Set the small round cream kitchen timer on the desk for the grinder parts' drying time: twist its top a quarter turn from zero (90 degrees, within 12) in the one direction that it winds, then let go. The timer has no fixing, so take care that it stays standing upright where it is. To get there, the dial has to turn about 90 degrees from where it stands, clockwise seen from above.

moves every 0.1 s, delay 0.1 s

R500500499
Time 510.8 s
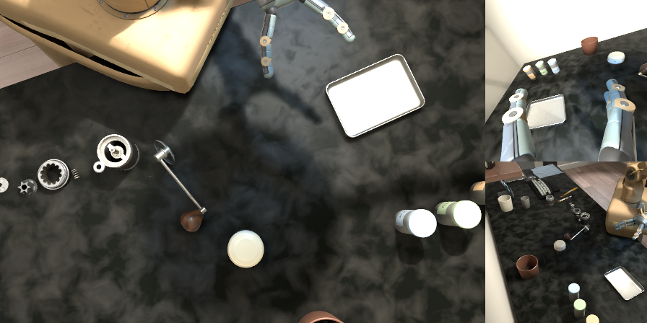C585 R519657305540529413409524467106t500437622i510562623m490562623e498587355

R499500496502504496500t500506500i500494500m500494500
R497500491506510489500t500512500i500489500m500489500
R495500486509516481500t500507502i500496501m500496501
R493500483511521475500t500518503i500487503m500487503
R492501481512523472500t500500499i500498499m500498499
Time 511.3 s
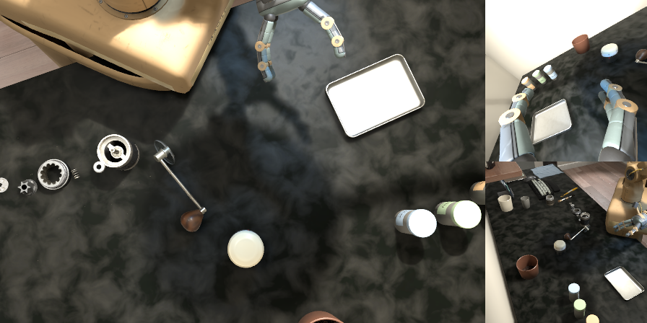C585 R517657301530530409412546486095t500446624i510555624m490555624e499586353

R491501481511524471500i500499499m500499499
R491501482510525471500t500495497i500502498m500502498
R491502482509525471500t500510501i500493501m500493501
R490502481508525471500t500529500i500479501m500479501
R490502481507525471500t500505500i500498500m500498500
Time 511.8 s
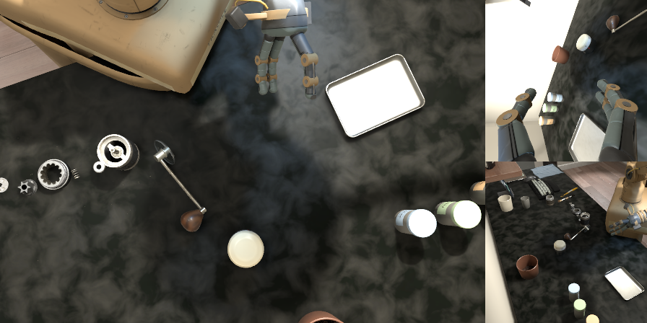C585 R512657293508537408448581528086t500449623i510550624m490550624e500583343

R490502482506526471500t500490498i500507498m500507498
R490502482506526471500i500512498m500512498
R490502481505526472500
R489503481505527472500
R489503481504527472500
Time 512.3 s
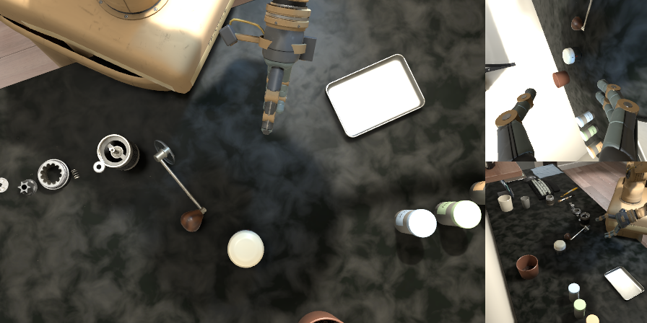C585 R505659282485551415523585547087t500449622i510550623m490550623e499580331

R490503481504527472500
R490503481504527472500
R489503481503527473500
R490504481503528473500
R490504481503528473500
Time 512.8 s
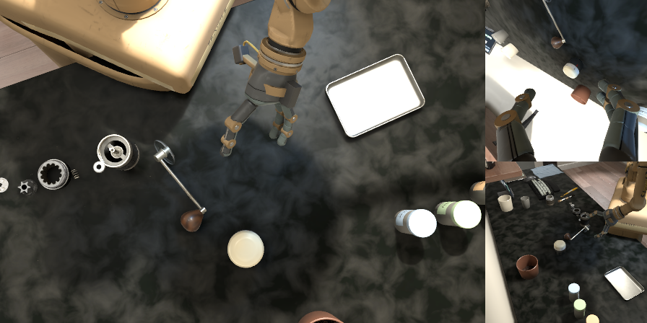C585 R499661272476567430581554524088t500449622i510551623m490551623e492575320

R490504481503528473500
R490505481503528473500
R491505481503528473500
R491505481504528473500
R492505481504527472500
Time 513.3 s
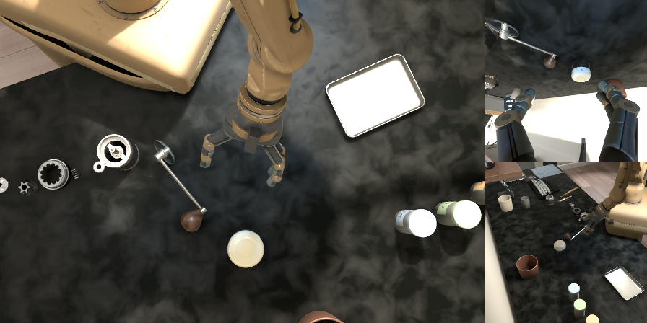C585 R494664262482583447597505475088t500449622i510551623m490551623e484572310

R493506481504527472500
R493506481505527473500
R494507482505527473500
R495507482506527472500
R495508483507527472500
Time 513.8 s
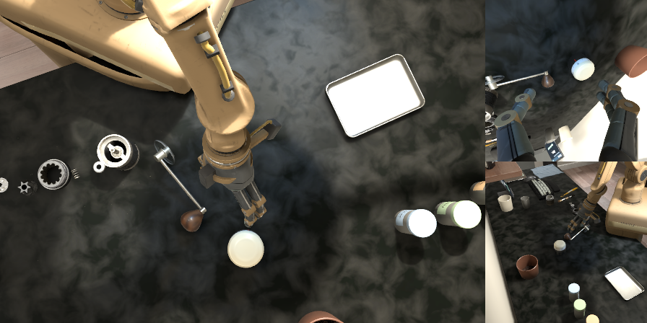C585 R491667254501591458568468434088t500449622i510551623m490551623e474571302

R495508483507527472500
R496509485508526473500
R497510486509525473500
R497510487509526472500
R496510487510526471500
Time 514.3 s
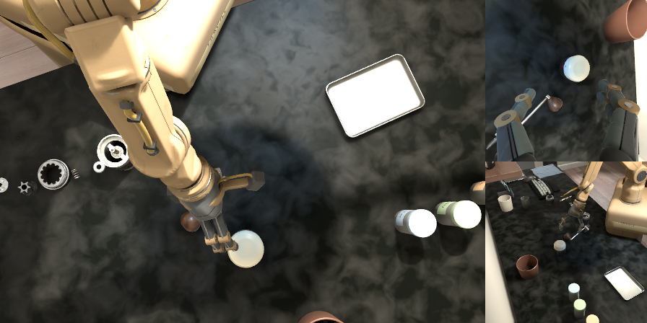C585 R489673245532587464500462408088t500449622i510551623m490551623e465576292

R496510488510525471500
R496510490510523473500
R496509491509520476500
R497507493507516481500
R497505495505512487500
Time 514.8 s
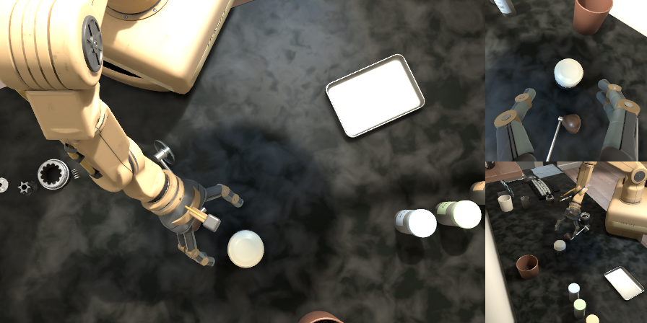C585 R487677240555573459451489414088t500449622i510551623m490551623e455587282

R498503498502507492500
R500501499
hold
hold
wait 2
R508508495501500500500t500506500i500496500m500496500
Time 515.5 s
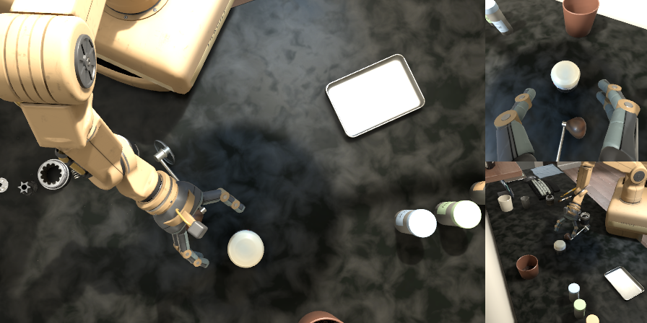C585 R486679238560567456440500420088t500449622i510551623m490551623e453590280

R516516490t500507500i500495500m500495500
R519519487i500495500m500495500
R517518487t500502500i500495500m500495500
R513514490i500495500m500495500
R510510493t500501500i500495500m500495500
